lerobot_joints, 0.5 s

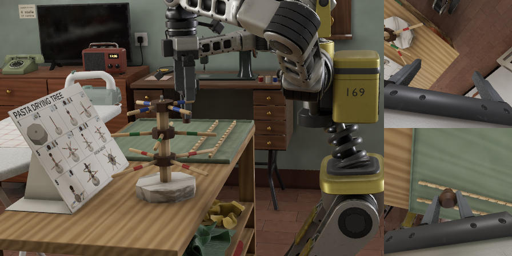R joints 100 58 -103 95 -85 85 8, 467 -309 931, 0 0 -100, 47 -88 0, 34. L joints 6 117 22 115 -53 100 -122, 299 345 1135, 0 0 -100, -42 91 0, 110. Torso joints 381. Base. Camera -48 1684 1391, 24 -94 -24, -97 -23 -4
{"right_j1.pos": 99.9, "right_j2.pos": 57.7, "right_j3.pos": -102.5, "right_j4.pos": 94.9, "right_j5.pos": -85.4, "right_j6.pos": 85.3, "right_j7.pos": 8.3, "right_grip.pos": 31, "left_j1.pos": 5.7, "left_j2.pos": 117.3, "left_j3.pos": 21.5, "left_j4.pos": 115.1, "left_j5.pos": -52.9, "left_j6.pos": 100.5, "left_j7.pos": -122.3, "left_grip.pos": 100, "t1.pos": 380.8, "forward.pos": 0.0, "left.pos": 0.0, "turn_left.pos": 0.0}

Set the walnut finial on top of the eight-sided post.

{"right_j1.pos": 103.9, "right_j2.pos": 42.4, "right_j3.pos": -96.3, "right_j4.pos": 98.2, "right_j5.pos": -79.2, "right_j6.pos": 91.6, "right_j7.pos": 3.4, "right_grip.pos": 0, "left_j1.pos": 5.8, "left_j2.pos": 117.2, "left_j3.pos": 21.4, "left_j4.pos": 115.3, "left_j5.pos": -53.0, "left_j6.pos": 100.4, "left_j7.pos": -122.3, "left_grip.pos": 100, "t1.pos": 381.9, "forward.pos": 0.0, "left.pos": 0.0, "turn_left.pos": 0.0}
